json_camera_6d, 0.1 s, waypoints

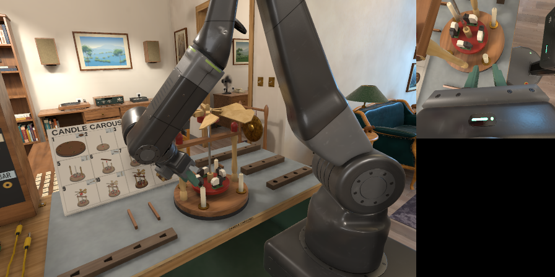R -51 116 626, 42 63 65, 74 18 -65, 30. Base. Camera 1319, -4 -95 -31
{"arm": {"position": [-0.051, 0.116, 0.626], "rotation": [0.529, -0.758, 0.382, 0.735, 0.184, -0.652], "gripper": 0.030}, "base": [0.000, 0.000, 0.000]}

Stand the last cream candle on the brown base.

{"arm": {"position": [-0.053, 0.114, 0.623], "rotation": [0.522, -0.765, 0.376, 0.734, 0.179, -0.655], "gripper": 0.030}, "base": [0.000, 0.000, -0.001]}
